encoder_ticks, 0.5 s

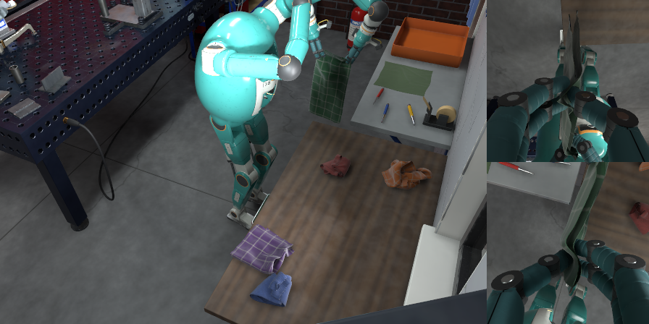R joints 104 22 -47 111 83 -110 171, 337 83 1157, 35 16 -92, 43 -90 0, 0, tips 0 -3 142, 12 8 145, -12 9 145. L joints 130 40 -113 64 148 -99 131, 458 97 1158, -34 -2 -94, 4 -100 1, 0, tips 0 5 146, 12 -6 148, -12 -6 147. Torso joints 485. Base. Camera 970 -1381 2078, -42 58 -70, 83 55 -4
3228,2303,1517,3308,2993,797,3989,0,0,-3,142,12,8,145,-12,9,145,3526,2503,762,2779,3726,918,3544,0,0,5,146,12,-6,148,-12,-6,147,485,0,0,2048

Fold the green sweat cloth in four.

3240,2320,1419,3310,2978,910,3996,0,0,12,133,12,-7,138,-12,-7,138,3483,2522,750,2796,3713,949,3517,0,0,-9,140,12,7,142,-12,4,142,485,0,0,2048
